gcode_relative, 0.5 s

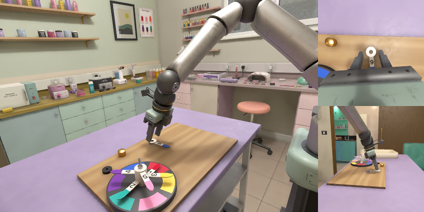R 257 -508 47, 4 -35 -93, -99 -11 0, 44. Camera 673 -68 351, -69 -66 -30, -68 73 -6

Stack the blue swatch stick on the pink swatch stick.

G91 G1 X0.4 Y-2.0 Z-4.4
